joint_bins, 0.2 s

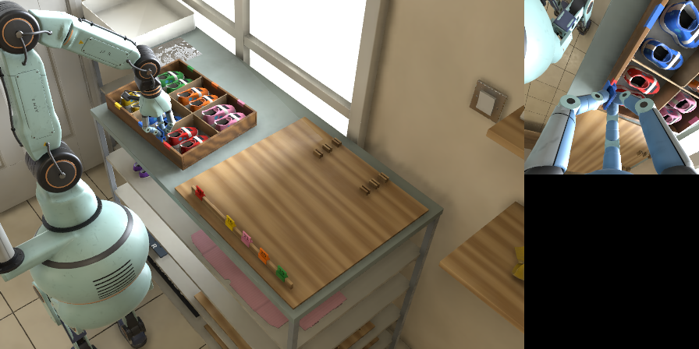R joints 94 -2 133 16 45 -17, -26 -333 939, -1 -9 -100, 5 -99 9, 2, tips 0 -13 146, 5 4 147, -5 5 146. Torso joints 165. Base. Camera -1265 309 2144, 54 -45 -71, -63 -77 1

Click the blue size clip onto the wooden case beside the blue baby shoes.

91 125 125 123 124 167 54 128 128 128 128 128 128 128 128 128 128 128 128 128
